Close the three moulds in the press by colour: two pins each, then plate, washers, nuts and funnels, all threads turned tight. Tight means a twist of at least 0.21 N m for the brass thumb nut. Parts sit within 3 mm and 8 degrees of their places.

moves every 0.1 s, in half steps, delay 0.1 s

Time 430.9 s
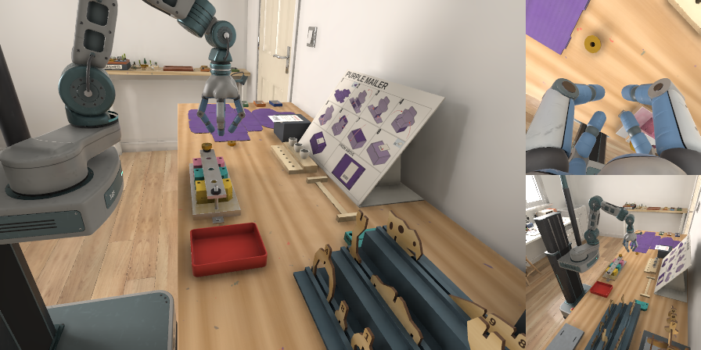C527 R471576471500600499516500401040t500470657i529500657m500529657r471500658e414478439

R517514554500422500500
R517518556500422500500
R515520556502424500500
R514526552502432500500
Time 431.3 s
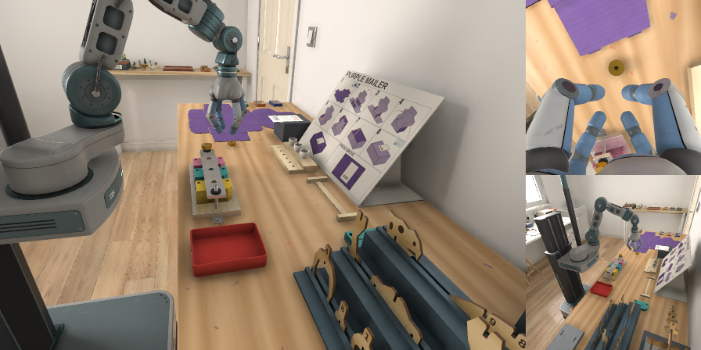C527 R474579483500600499567500426040t500470657i529500657m500529657r471500658e421481445

R513530544502442500500
R508534529500458500500
R505534513502476500500
R501522504502490500500
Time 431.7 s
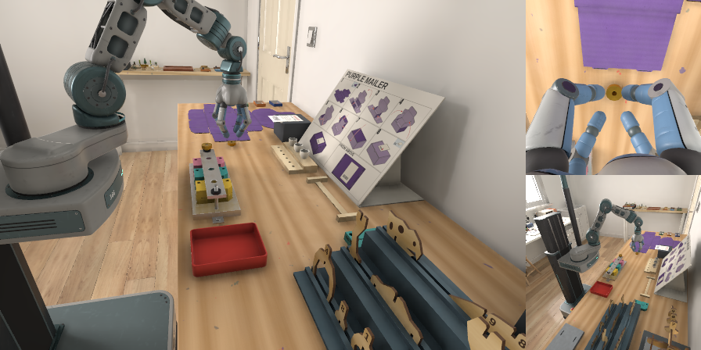C527 R477586491500600499590500456040t500470657i529500657m500529657r471500658e428485451

hold
hold
hold
R500508500
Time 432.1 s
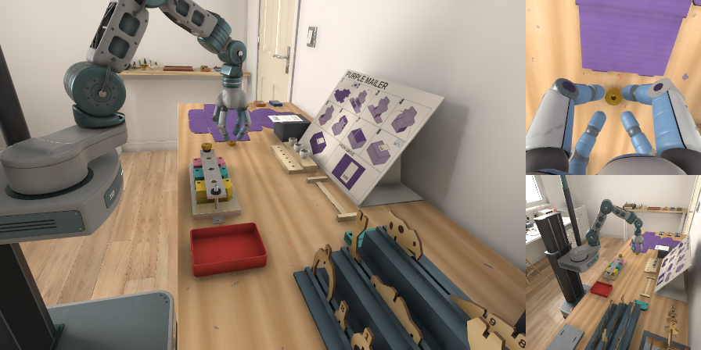C527 R477588491500600500591500458040t500470657i529500657m500529657r471500658e429486452

R500516500
R500522500e500510510
R502524498
R500520498
